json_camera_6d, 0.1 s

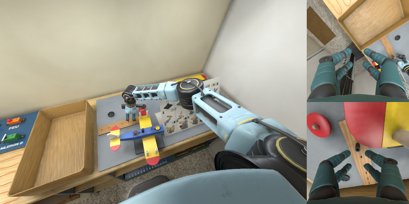R -150 97 728, -14 64 76, 8 77 -64, 32, tips 19 -24 131, 19 24 131, -19 24 131, -19 -24 131. L -440 116 271, 0 64 77, 28 -74 61, 26, tips 19 21 131, 19 -21 131, -19 -21 131, -19 21 131. Base. Head -21 50. Camera 699, 0 -64 -77
{"right": {"position": [-0.150, 0.097, 0.728], "rotation": [0.987, 0.029, 0.157, 0.079, 0.768, -0.636], "gripper": 0.032, "thumb": [0.019, -0.024, 0.131], "index": [0.019, 0.024, 0.131], "middle": [-0.019, 0.024, 0.131], "ring": [-0.019, -0.024, 0.131]}, "left": {"position": [-0.440, 0.116, 0.271], "rotation": [-0.959, -0.218, 0.179, 0.282, -0.739, 0.611], "gripper": 0.026, "thumb": [0.019, 0.021, 0.131], "index": [0.019, -0.021, 0.131], "middle": [-0.019, -0.021, 0.131], "ring": [-0.019, 0.021, 0.131]}, "base": [0.000, 0.000, 0.000], "head": [-0.361, 0.880]}

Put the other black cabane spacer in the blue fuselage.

{"right": {"position": [-0.149, 0.110, 0.744], "rotation": [0.987, 0.029, 0.157, 0.079, 0.769, -0.634], "gripper": 0.032, "thumb": [0.019, -0.024, 0.131], "index": [0.019, 0.025, 0.131], "middle": [-0.019, 0.024, 0.131], "ring": [-0.019, -0.025, 0.131]}, "left": {"position": [-0.440, 0.116, 0.271], "rotation": [-0.959, -0.218, 0.180, 0.282, -0.739, 0.611], "gripper": 0.026, "thumb": [0.019, 0.022, 0.131], "index": [0.019, -0.021, 0.131], "middle": [-0.019, -0.021, 0.131], "ring": [-0.019, 0.020, 0.130]}, "base": [0.000, 0.000, 0.000], "head": [-0.361, 0.880]}
